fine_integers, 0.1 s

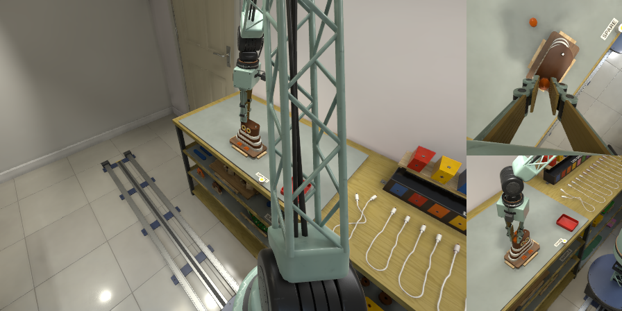R 633 -477 183, 0 1 -100, -39 92 0, 22. Camera 41 154 727, 53 -50 -68, -68 -73 0
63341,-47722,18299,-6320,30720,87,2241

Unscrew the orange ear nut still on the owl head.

63342,-47720,18299,-9695,29834,95,1210
